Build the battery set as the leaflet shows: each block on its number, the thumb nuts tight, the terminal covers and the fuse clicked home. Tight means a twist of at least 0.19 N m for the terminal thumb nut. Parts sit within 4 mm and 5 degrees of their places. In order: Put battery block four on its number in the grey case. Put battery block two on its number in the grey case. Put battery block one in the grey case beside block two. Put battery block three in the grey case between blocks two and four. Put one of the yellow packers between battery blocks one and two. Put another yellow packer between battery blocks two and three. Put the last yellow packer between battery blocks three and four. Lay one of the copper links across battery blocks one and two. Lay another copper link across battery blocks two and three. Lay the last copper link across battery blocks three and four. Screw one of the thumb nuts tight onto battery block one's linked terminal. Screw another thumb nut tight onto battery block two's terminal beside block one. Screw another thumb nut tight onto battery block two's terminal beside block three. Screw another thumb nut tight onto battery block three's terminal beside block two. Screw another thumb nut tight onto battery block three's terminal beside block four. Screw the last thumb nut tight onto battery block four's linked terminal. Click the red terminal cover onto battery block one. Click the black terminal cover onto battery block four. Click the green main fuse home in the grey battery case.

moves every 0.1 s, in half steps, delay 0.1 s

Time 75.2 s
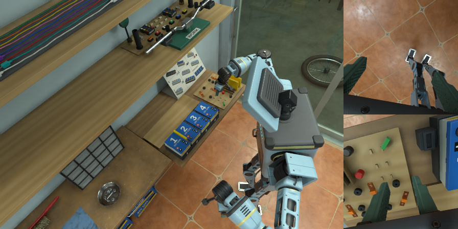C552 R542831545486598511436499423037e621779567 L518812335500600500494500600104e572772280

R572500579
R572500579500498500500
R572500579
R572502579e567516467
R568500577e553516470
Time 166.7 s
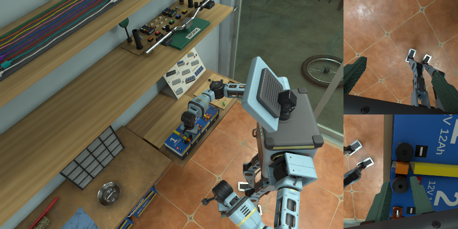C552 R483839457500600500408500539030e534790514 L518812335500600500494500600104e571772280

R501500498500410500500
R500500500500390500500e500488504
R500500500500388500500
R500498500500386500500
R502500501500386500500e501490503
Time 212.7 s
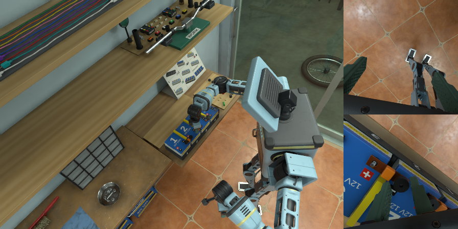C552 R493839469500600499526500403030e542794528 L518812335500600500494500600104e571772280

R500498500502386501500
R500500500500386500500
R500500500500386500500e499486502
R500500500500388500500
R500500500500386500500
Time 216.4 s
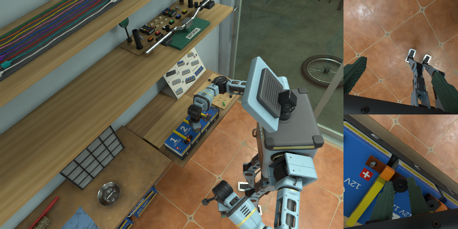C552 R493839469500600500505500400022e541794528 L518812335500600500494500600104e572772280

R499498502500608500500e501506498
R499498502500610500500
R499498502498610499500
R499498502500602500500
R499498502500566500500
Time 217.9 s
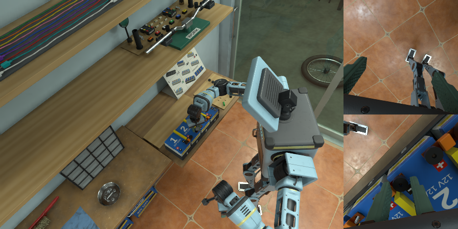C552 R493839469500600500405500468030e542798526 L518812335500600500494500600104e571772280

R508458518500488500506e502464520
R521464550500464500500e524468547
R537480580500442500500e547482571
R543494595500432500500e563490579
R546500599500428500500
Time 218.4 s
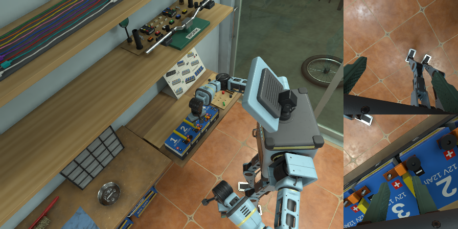C552 R498832479500600500416500445036e547792536 L518812335500600500494500600104e571772280

R544498598500426500500
R543500595501428498500
R543500595500428500500
R544500598500428500500
R544500600500428500500
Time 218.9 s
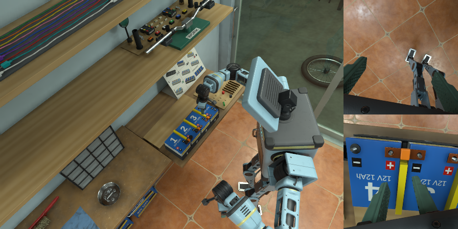C552 R510831506499600500470500405036e568789555 L518812335500600500494500600104e572772280

R543500597500428500500
R543500595500428500500
R545500596500426500500
R544502598502426501500
R544502600502426501500
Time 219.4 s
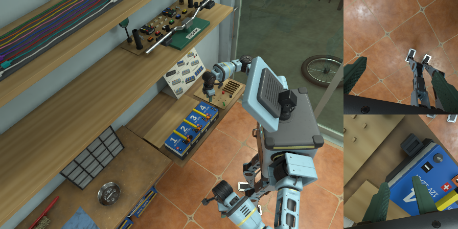C552 R523831533500600499537499407036e592784566 L518812335500600500494500600104e571772280

R543502597500428500500
R543504597500428500500
R543514595502428501500
R543524595502428501500
R540538592500432500500
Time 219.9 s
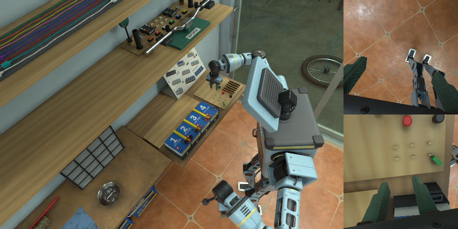C552 R534832557500600500584500445036e611778568 L518812335500600500494500600104e571772280

R538546587499436502500
R535556583501438503500
R533562574502444501500
R527556556502456501500
R517542537502470501500
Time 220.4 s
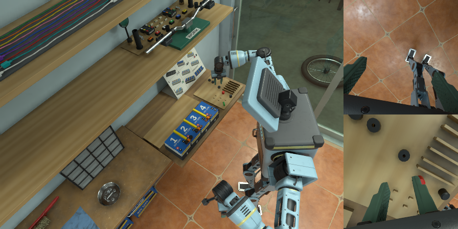C552 R546846583500600500600500509036e619775568 L518812335500600500494500600104e571772280

R508522518
R502508505500496500500
hold
hold
hold
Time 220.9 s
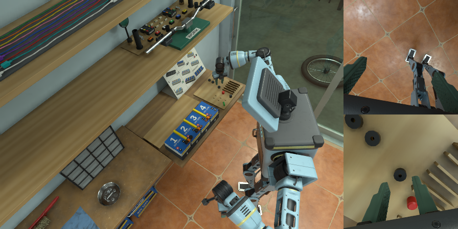C552 R548852588500600500597500522036e619775568 L518812335500600500494500600104e571772280

hold
R499500497
hold
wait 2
R500522500
R498542499
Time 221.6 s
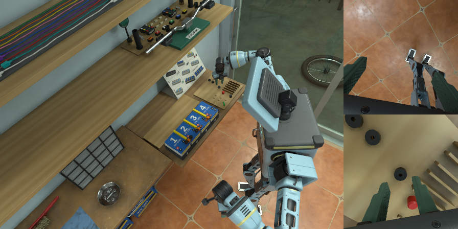C552 R548853588500600500598500522036e619775568 L518812335500600500494500600104e571772280

R497546501
R499540502
R500524500
hold
hold
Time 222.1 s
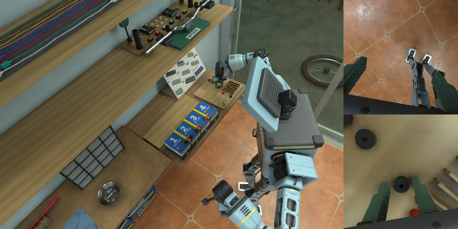C552 R548862588500600500597500522036e616778568 L518812335500600500494500600104e571772280

R502500501500502500464
hold
R500500500500500500500
hold
R500496500
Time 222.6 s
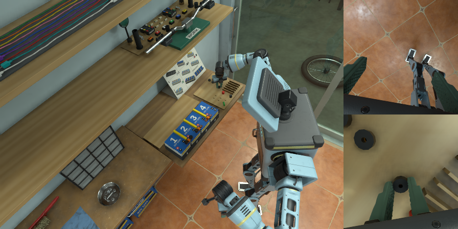C552 R548862588500600500598500522023e616778568 L518812335500600500494500600104e571772280

R500476500
R500456500
R500450500
R500454500
R500472500
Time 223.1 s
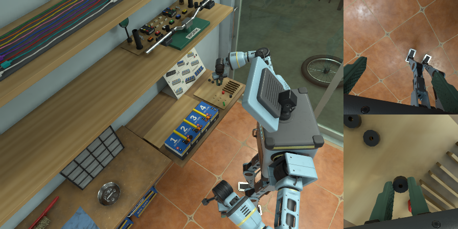C552 R548853588500600500598500522023e618776568 L518812335500600500494500600104e571772280

hold
hold
hold
hold
R493482484500492500500
R486462466500482500500
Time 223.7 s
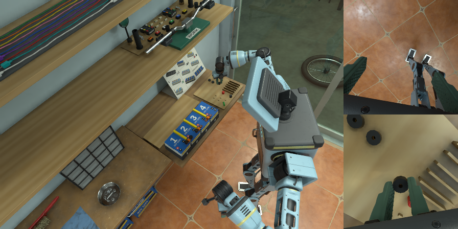C552 R548851588500600500597500522023e619775568 L518812335500600500494500600104e571772280

R478448448500470500500
R473440433500462500500
R468444420500456500500
R466452415500452500500
R463464411500450500500
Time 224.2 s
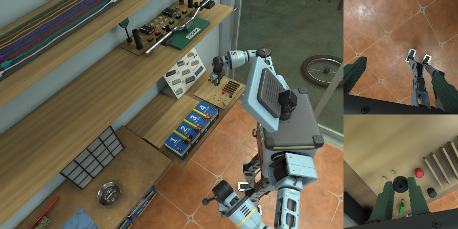C552 R540836570500600500585500553023e618775568 L518812335500600500494500600104e571772280

R461474409500450500500
R462486407498448499500
R460494406498446499500
R460498406500448500500
R461498404500448500500
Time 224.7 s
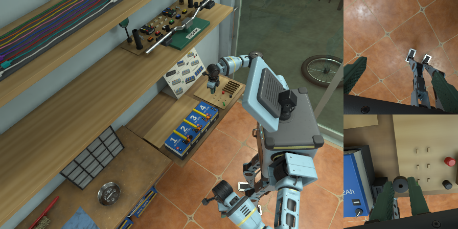C552 R531831548500600500554500584023e605781568 L518812335500600500494500600104e571772280

R461500404500446500500e424526484
R460500406499446502500
R459500404499446502500
R461500404500448500500
R460500406500448500500
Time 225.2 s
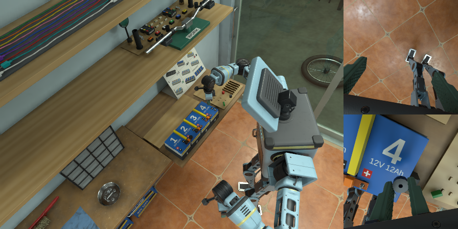C552 R518831519500600500500500600023e583789562 L518812335500600500494500600104e571772280

R460500406500448500500
R460500406500448500500e422508449
R461500404499448502500e424490448
R461500404499448502500e427486445
R463506410500450500500e433488442
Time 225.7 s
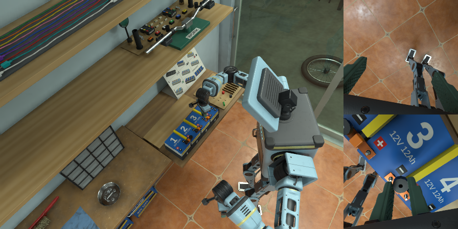C552 R507831492500600500452500588023e560792549 L518812335500600500494500600104e572772280

R470512430500462500500e450484454
R480518453499474502500e470492468
R491514479497486501500
R498504495
hold
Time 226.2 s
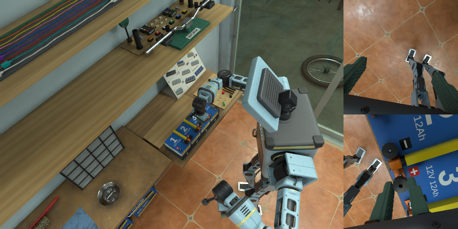C552 R501834479500600500430500571023e549790539 L518812335500600500494500600104e571772280

hold
R500510500
R500520500
R500522500
R500518500
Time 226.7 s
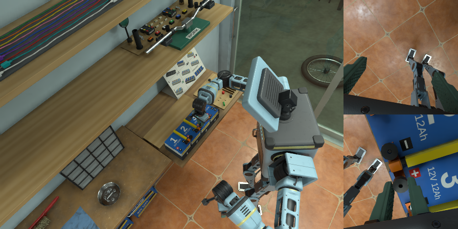C552 R502837479500600499430500572023e549791539 L518812335500600500494500600104e571772280

R500512500
hold
hold
hold
R498504499500546500500
R498504499500592500500
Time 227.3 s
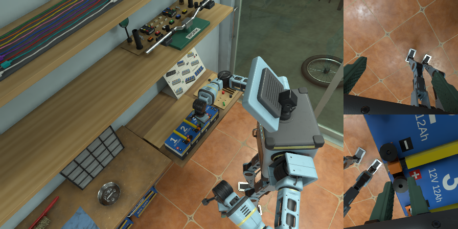C552 R502839479500600499430500572023e549792539 L518812335500600500494500600104e572772280

R498504499500610500500
R498504499501612498500
R498504499501612498500
R498504499500612500500e500506500
R498504499500614500500
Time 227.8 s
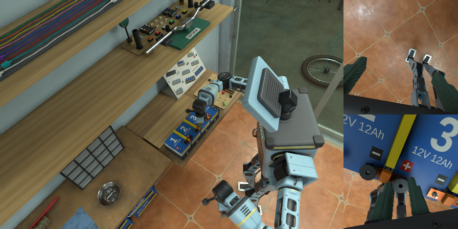C552 R502839479500600500518500598023e549795538 L518812335500600500494500600104e571772280

R497504501500614500500
R499504502500612500500
R499504502500612500500
R499504502500612500500
R499504502500612500500
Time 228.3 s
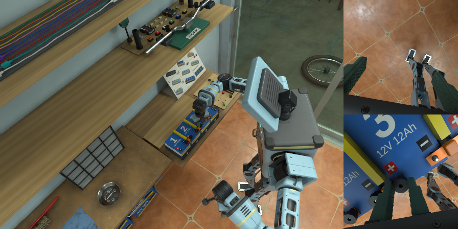C552 R501839479500600500594500533023e549797537 L518812335500600500494500600104e571772280

R499504502500612500500
R500502500498612499500e502508496
R500502500498612499500
R500502500499610497500
R500502500499612497500
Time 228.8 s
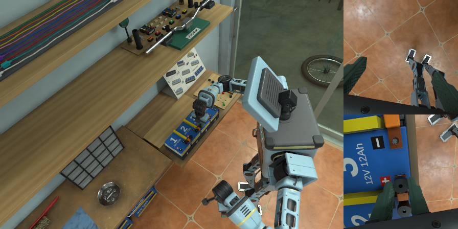C552 R501839479499600500576501435023e550800536 L518812335500600500494500600104e572772280

R500502500498610499500
R500502500498610499500
R500502500498612499500
R500502500498612499500e502512496
R500502500498610499500
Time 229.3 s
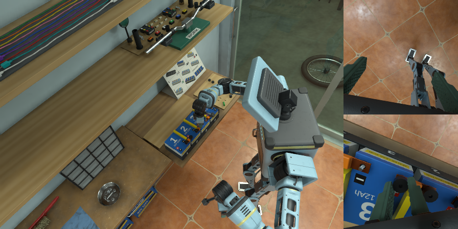C552 R501839479500600500481500402023e550805534 L518812335500600500494500600104e571772280

R500502500498610499500
R501502498500610500500
R501502498500610500500
R499502497498610499500
R499502497498610499500
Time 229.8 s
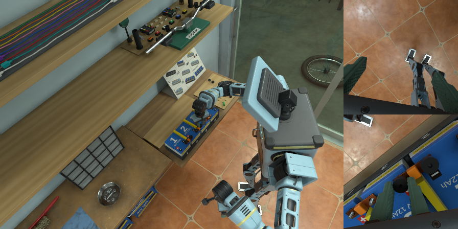C552 R501839479500600500410500457023e550809532 L518812335500600500494500600104e571772280

R499502497500604500500e502518490
R499502497500564500500
R499502497500524500500
hold
hold
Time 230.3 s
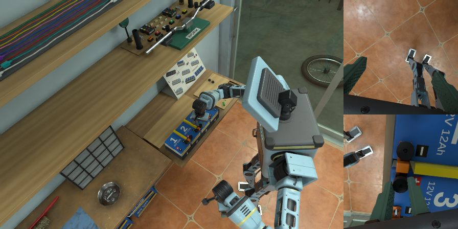C552 R502839479500600500406500535023e551813530 L518812335500600500494500600104e571772280

R499502497497498501510
R499502497497498501507
R498500499500500500500
hold
R500498500500492500500e500490506
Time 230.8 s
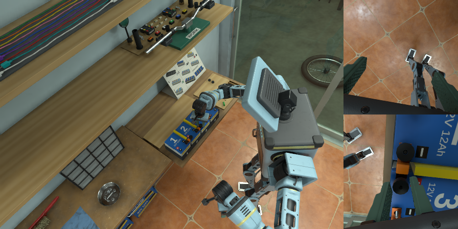C552 R501839479500600500407500536030e551813530 L518812335500600500494500600104e571772280

R500500500500450500500e495452528
R500500500500408500500e493412545
R501498503500392500500e495422535
R501496503500390500500
R502500501500388500500
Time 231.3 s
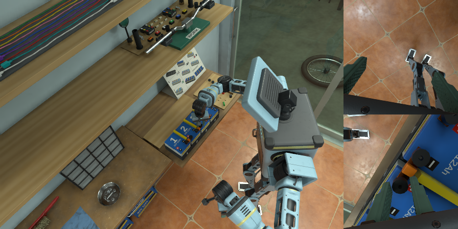C552 R501839479500600500402500479030e549799536 L518812335499600500494500600104e571772280

R500500500500386500500e500486504
R500500500500386500500
R499500502500388500500
R500502500500388500500
R500500500500386500500
